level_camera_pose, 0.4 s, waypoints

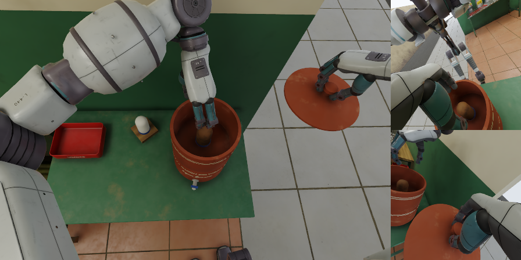R 403 497 361, -3 100 4, -66 -6 75, 19, tips 22 37 153, 29 77 154, 6 74 154. L 21 520 305, 0 100 0, -40 0 92, 80, tips 21 -8 153, 30 -108 155, 6 -108 154. Camera 925, 4 91 42, 100 -4 0
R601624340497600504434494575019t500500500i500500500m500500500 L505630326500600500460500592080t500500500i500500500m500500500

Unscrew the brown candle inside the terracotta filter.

R601624340496600505434494575004t501514496i500490497m500496498 L515637322500600500524500597080
